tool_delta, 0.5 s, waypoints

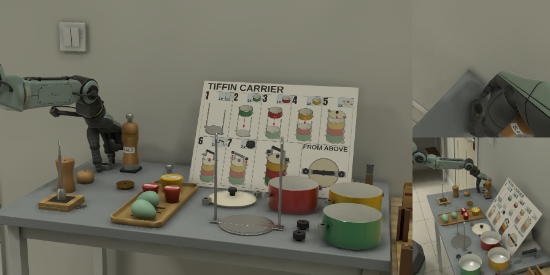R -292 469 1724, 10 99 -3, 26 0 97, 43, tips 20 13 149, 20 99 150, 8 52 90, -13 49 80. Camera 489, 0 22 98, 100 -1 0

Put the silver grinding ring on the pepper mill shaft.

R500500500500500500493t500505500i500495500m500501500r500500499
